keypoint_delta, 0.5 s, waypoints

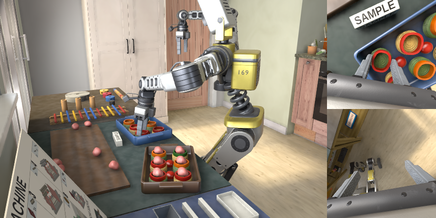R 112 191 1762, 0 100 0, 38 0 92, 110. L -102 456 1136, -17 98 5, 30 0 95, 45. Base. Camera 502, -1 30 95, 100 2 0

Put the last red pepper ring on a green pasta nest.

R500500500 L500500500505500519493500481 B500500500
